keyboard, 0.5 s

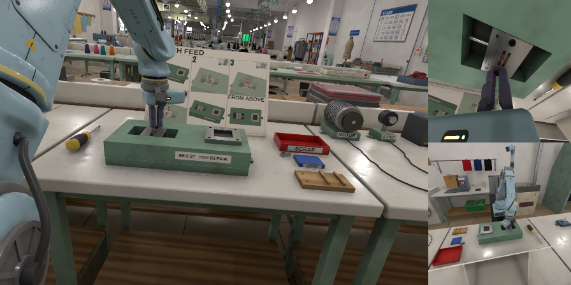R -140 219 674, 1 100 0, -84 1 -55, 7. Base. Camera 298, 3 36 93, 100 -8 0

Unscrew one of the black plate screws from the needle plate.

> d5 s1 q63 x7
